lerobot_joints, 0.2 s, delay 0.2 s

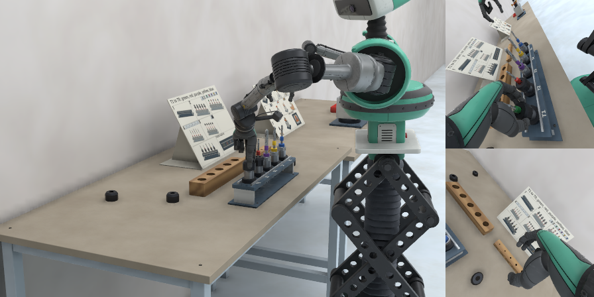R joints 129 118 -114 129 78 -70 9, 356 -420 1062, 0 1 -100, 100 9 0, 58, tips 15 10 124, 24 83 125, 6 83 125, -10 40 66, -22 40 59. L joints 105 48 -124 112 112 -31 -37, 398 71 933, 0 1 -100, -12 99 1, 34, tips 16 -21 124, 24 -70 125, 7 -72 125, -10 -42 56, -22 -41 51. Torso joints 323. Base. Camera 87 2038 1473, 19 -95 -24, -98 -20 0
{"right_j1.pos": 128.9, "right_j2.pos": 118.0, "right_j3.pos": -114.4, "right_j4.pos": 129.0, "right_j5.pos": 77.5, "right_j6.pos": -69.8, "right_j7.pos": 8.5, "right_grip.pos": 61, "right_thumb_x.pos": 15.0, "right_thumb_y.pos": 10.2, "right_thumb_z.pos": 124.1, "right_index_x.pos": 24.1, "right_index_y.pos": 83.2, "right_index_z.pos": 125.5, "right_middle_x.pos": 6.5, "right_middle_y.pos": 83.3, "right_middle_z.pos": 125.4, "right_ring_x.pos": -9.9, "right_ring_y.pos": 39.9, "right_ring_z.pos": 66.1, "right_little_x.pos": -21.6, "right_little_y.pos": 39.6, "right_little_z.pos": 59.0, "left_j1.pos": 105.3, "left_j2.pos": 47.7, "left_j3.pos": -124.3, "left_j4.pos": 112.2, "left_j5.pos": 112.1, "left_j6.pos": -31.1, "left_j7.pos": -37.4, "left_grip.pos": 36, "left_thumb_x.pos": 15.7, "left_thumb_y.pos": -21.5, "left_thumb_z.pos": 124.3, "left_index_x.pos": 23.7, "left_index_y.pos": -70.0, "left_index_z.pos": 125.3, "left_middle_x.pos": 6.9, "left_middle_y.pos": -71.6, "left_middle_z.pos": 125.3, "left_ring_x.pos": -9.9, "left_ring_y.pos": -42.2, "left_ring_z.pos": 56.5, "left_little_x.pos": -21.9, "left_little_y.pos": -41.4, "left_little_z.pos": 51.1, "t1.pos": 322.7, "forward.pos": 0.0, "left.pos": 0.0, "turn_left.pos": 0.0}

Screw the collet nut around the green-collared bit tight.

{"right_j1.pos": 128.8, "right_j2.pos": 117.9, "right_j3.pos": -114.7, "right_j4.pos": 128.9, "right_j5.pos": 77.3, "right_j6.pos": -69.5, "right_j7.pos": 8.6, "right_grip.pos": 61, "right_thumb_x.pos": 15.2, "right_thumb_y.pos": 10.2, "right_thumb_z.pos": 124.2, "right_index_x.pos": 24.1, "right_index_y.pos": 82.8, "right_index_z.pos": 125.3, "right_middle_x.pos": 6.4, "right_middle_y.pos": 83.4, "right_middle_z.pos": 125.2, "right_ring_x.pos": -9.9, "right_ring_y.pos": 39.8, "right_ring_z.pos": 66.2, "right_little_x.pos": -21.4, "right_little_y.pos": 39.6, "right_little_z.pos": 58.7, "left_j1.pos": 91.5, "left_j2.pos": 39.1, "left_j3.pos": -107.4, "left_j4.pos": 93.1, "left_j5.pos": 126.9, "left_j6.pos": -64.8, "left_j7.pos": -86.8, "left_grip.pos": 21, "left_thumb_x.pos": 16.4, "left_thumb_y.pos": -46.8, "left_thumb_z.pos": 117.2, "left_index_x.pos": 22.8, "left_index_y.pos": -57.7, "left_index_z.pos": 122.2, "left_middle_x.pos": 6.4, "left_middle_y.pos": -59.1, "left_middle_z.pos": 121.2, "left_ring_x.pos": -10.0, "left_ring_y.pos": -42.4, "left_ring_z.pos": 56.3, "left_little_x.pos": -21.6, "left_little_y.pos": -41.5, "left_little_z.pos": 51.0, "t1.pos": 324.0, "forward.pos": 0.1, "left.pos": 0.0, "turn_left.pos": 0.0}
